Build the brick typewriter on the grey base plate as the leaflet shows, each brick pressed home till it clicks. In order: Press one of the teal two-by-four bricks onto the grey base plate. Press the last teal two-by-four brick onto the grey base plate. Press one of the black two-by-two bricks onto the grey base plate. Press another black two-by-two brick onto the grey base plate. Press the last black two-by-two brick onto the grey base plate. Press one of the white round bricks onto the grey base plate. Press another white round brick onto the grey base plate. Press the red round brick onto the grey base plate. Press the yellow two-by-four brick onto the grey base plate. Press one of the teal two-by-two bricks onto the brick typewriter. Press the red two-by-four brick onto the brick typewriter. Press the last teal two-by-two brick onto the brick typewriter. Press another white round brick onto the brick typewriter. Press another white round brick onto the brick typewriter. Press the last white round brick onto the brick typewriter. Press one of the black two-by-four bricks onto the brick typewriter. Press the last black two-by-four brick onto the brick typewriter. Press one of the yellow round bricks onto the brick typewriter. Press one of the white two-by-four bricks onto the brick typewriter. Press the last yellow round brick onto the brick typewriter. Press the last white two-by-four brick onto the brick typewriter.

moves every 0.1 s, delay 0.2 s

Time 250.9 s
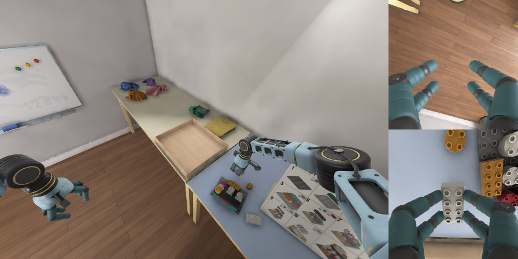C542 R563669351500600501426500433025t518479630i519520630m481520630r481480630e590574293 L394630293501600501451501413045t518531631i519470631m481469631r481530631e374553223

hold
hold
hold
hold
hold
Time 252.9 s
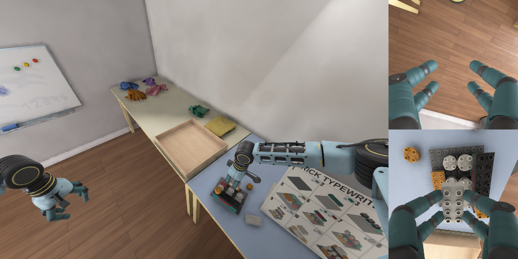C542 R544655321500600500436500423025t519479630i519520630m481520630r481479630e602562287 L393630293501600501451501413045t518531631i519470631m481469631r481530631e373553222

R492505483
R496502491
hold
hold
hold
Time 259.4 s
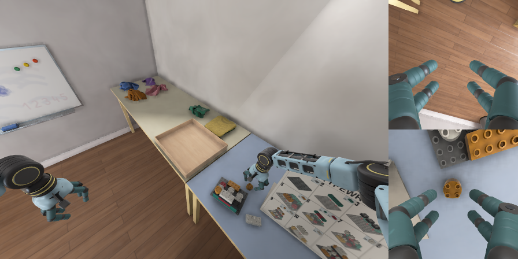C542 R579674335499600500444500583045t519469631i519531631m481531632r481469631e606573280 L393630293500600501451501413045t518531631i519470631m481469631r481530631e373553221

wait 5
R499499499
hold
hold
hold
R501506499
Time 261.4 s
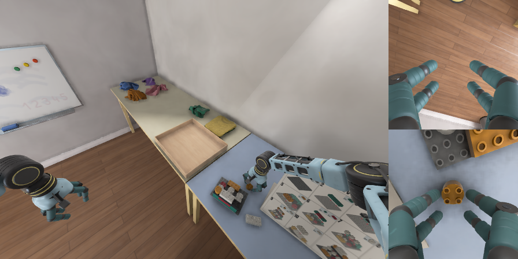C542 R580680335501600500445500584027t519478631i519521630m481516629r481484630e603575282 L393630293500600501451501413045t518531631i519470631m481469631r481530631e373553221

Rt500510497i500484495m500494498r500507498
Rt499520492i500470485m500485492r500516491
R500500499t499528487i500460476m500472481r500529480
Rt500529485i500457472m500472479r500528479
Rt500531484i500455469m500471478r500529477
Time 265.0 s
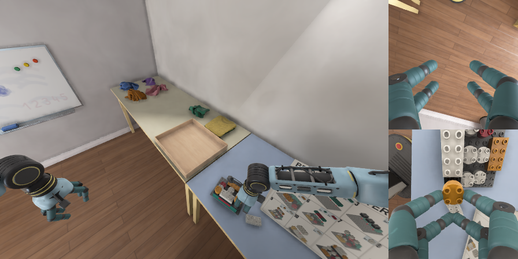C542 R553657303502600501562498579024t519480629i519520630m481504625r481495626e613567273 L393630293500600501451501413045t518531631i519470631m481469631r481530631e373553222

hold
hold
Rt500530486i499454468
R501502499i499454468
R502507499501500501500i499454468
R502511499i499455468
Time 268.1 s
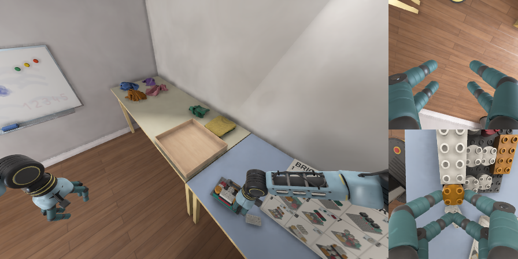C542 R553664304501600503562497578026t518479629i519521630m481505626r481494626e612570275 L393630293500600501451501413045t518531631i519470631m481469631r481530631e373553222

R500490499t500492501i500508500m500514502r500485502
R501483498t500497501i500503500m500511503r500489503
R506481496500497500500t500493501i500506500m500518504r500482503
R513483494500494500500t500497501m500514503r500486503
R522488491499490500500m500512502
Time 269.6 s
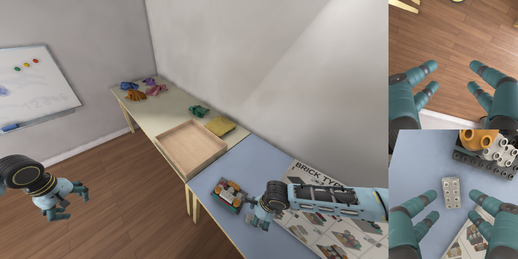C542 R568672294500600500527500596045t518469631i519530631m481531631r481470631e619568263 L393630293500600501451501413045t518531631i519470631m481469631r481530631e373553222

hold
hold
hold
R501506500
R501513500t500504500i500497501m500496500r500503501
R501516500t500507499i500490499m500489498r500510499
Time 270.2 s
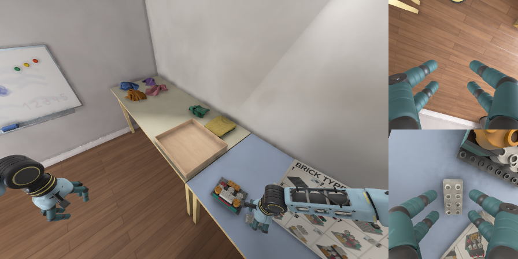C542 R568675294500600500524500597045t518469631i519530631m481531631r481470631e618570265 L393630293500600501451501413045t518531631i519470631m481469631r481530631e373553222

R501514499t500503500i500497500m500496500r500503500
R500508499500499500500t500509498i500487497m500487497r500513497
Rt500499501i500502501m500502501r500498501
Ri500503501r500497501
Rt500504499i500494499m500494499r500506499
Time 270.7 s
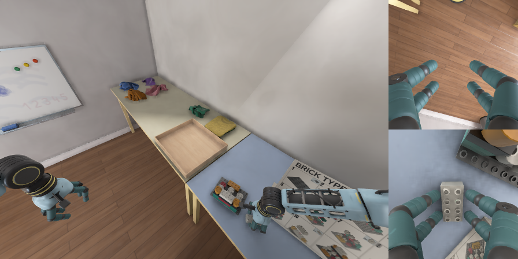C542 R568680294500600500523500597030t518476630i519522630m481523630r481477630e617572267 L393630293500600501451501413045t518531631i519470631m481469631r481530631e373553222

Rt500518494i500473490m500473490r500527490
R501501499t500530486i500458476m500458476r500543476
Rt500506498i500491497m500490497r500510497
Rt500517494i500474488m500473488r500527488
Rt500527487i500460475m500459475r500541475
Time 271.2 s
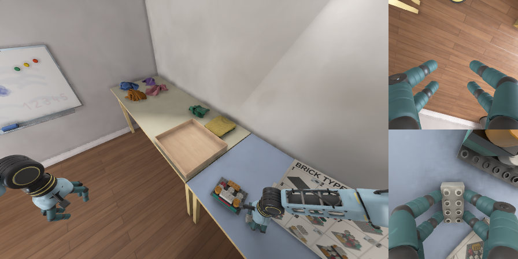C542 R569680294500600500523500597025t518479630i519520630m481521630r481479630e617572267 L393630293500600501451501413045t518531631i519470631m481469631r481530631e373553222

Rt500530485i500457472m500457472r500543472
R500500500m500457471r500543471
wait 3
R500492499
R500483499
R498469500
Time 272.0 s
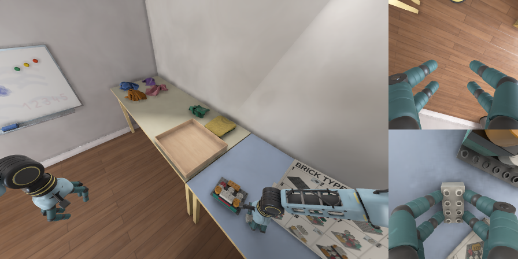C542 R568680294500600500523500597025t518480629i519520630m481521630r481480630e617572267 L393630293500600501451501413045t518531631i519470631m481469631r481530631e373553222

R495458502500501500500
R489447506500505500500e508481492
R482442511500510500500e504481499
R475447515500514500500
R469458518499517500500
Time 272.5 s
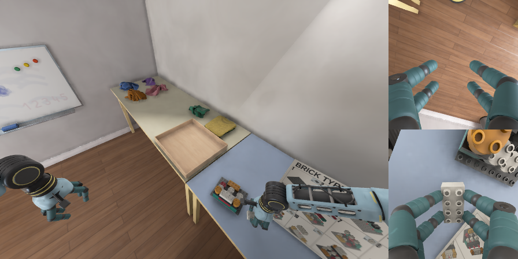C542 R565663296500600501527499596025t518480629i519520630m481521630r481480630e620565263 L393630293500600501451501413045t518531631i519470631m481469631r481530631e373553222

R459474524500520500500
R451488529500522499500
R450497532500521499500
R455500531500519500500
R466500526501513500500
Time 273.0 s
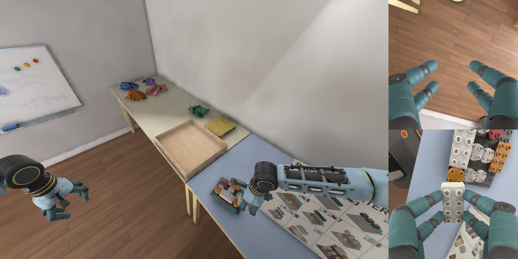C542 R549652306501600500552499585025t518480629i519520630m481521630r481480630e612565276 L393630293500600501451501413045t518531631i519470631m481469631r481530631e373553222

R476500519501508501500e477502521
R487500511e487499512
Re493499506
hold
hold
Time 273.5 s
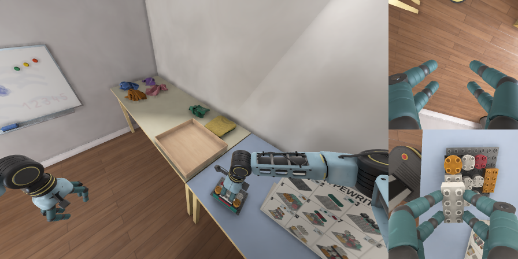C542 R540652314501600500562499578025t518480629i519520630m481521630r481480630e603567285 L393630293500600501451501413045t518531631i519470631m481469631r481530631e373553221

hold
R501504499500499500500
R501509499500499499500
R501513499
R501513499
R501511499t501528486i500457471
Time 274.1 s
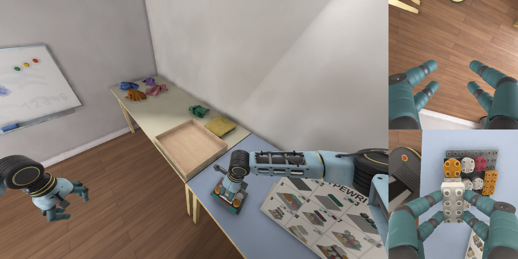C542 R539655314502600500562499579025t518480629i519520630m481521630r481480630e602568285 L393630293500600501451501413045t518531631i519470631m481469631r481530631e373553222

R501508499
R501506499
R500505499
hold
hold
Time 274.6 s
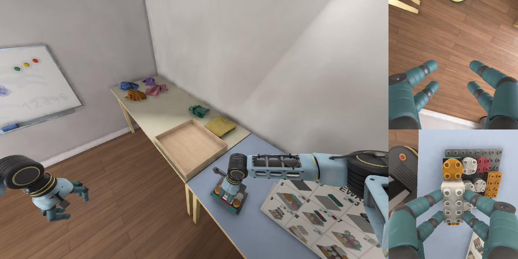C542 R539658314502600500562499579025t519480629i519520630m481520630r481480630e601570285 L393630293500600501451501413045t518531631i519470631m481469631r481530631e373553222

hold
R501505499
R501508499
R501512499
R501514499
R501513499
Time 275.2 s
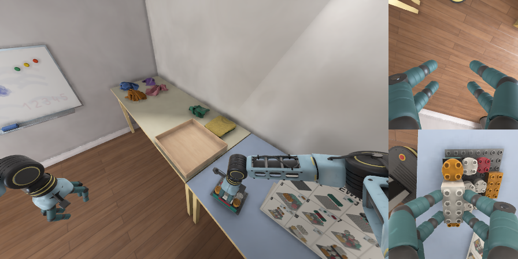C542 R539660315502600501562498579024t519480629i519520630m481520630r481480630e601570286 L393630293500600501451501413045t518531631i519470631m481469631r481530631e373553222

hold
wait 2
R501506500t500515494i500475489m500475489r500524489
R501500500t500500501i500499500m500499500r500500501
R501498500t500498500i500502500m500502500r500498500
R501496499t500499500i500501500m500501500r500499500
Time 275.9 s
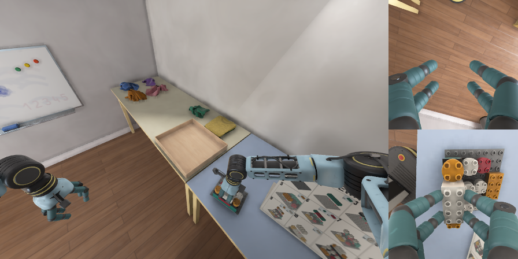C542 R539660315502600501561498579026t519479629i519521630m481521630r481479630e601571286 L393630293500600501451501413045t518531631i519470631m481469631r481530631e373553223

R501489499t500498500i500502500m500502500r500498500
R502480498t500495500i500506500m500506500r500495500
R507472496t500479501i500521500m500521500r500479500
R515469494t500481501i500519500m500519500e518481489
R528471490500500501500t500486501i500515500r500485500
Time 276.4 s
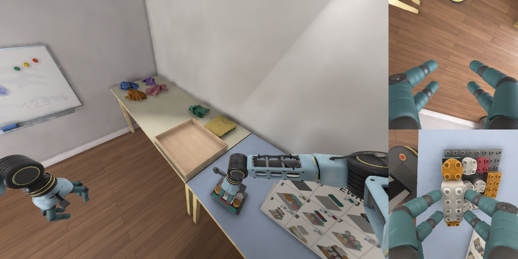C542 R540654314502600500562498579041t519471630i519528631m481528631r481472631e603568284 L393630293500600501451501413045t518531631i519470631m481469631r481530631e373553221

R541473487i500506500m500506500
R551474483
R557474480
R560474479
R559474479
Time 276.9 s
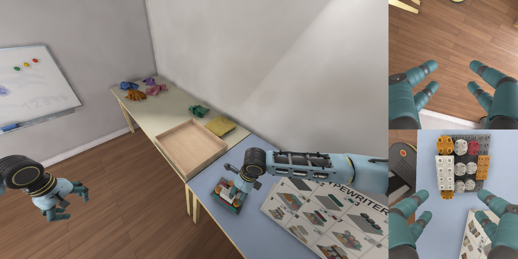C542 R555643309501600501562499579069t519457631i519543631m481543631r481458631e616561270 L393630293501600501451501413045t518531631i519470631m481469631r481530631e373553221

R553477481499500500500
R546480484
R535485488
R525489491
R515494494500500500500
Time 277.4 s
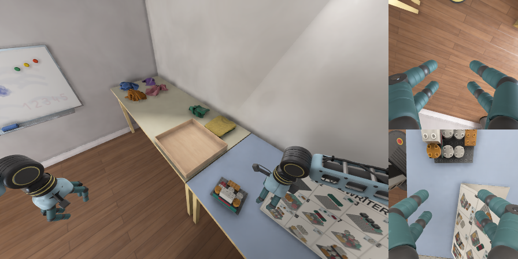C542 R574634303500600501562499579069t519457631i519543631m481543631r481458631e626558248 L393630293500600501451501413045t518531631i519470631m481469631r481530631e373553222

hold
hold
hold
hold
hold
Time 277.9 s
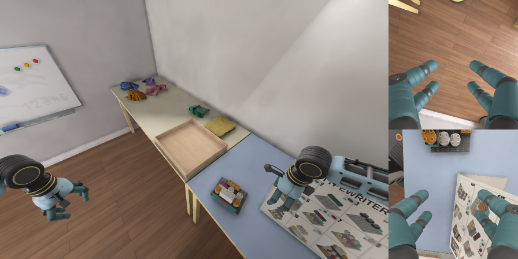C542 R580632301500600501561500579069t519457631i519543631m481543631r481458631e627557243 L393630293500600501451501413045t518531631i519470631m481469631r481530631e373553222

hold
hold
hold
hold
hold
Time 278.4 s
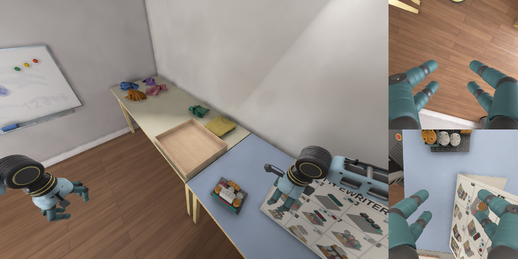C542 R580632301500600501562500579069t519457631i519543631m481543631r481458631e627557244 L393630293500600501451501413045t518531631i519470631m481469631r481530631e373553222

hold
hold
hold
hold
hold
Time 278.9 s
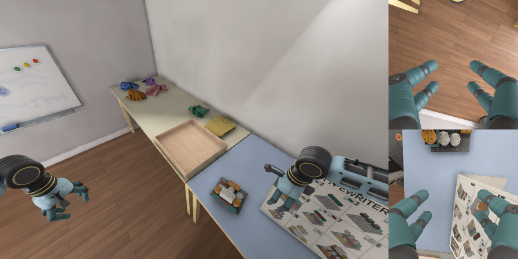C542 R580632301500600501562500579069t519457631i519543631m481543631r481458631e627557244 L393630293500600501451501413045t518531631i519470631m481469631r481530631e373553222

done
